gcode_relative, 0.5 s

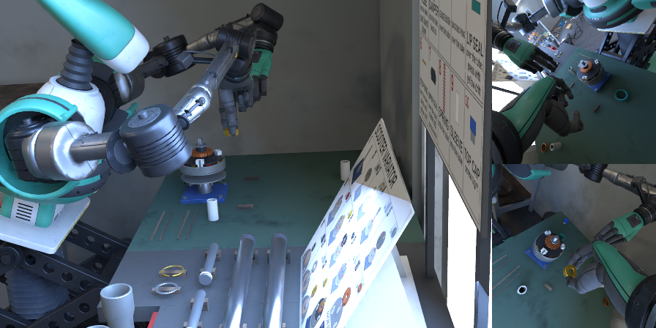R 442 32 181, 1 -1 -100, -19 98 -1, 22, tips 15 26 125, 24 63 126, 5 63 125, -10 42 56, -22 41 51. L 469 216 173, 1 1 -100, 34 94 1, 15, tips 17 -25 106, 17 -68 107, 6 -43 74, -10 -40 66, -22 -39 59. Base. Camera 623 -1530 626, -9 94 -32, 99 7 -7

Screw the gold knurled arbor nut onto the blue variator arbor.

T1 G91 G1 X-70.1 Y59.9 Z-1.2 A0.3 B-0.1 C29.4 S7.4
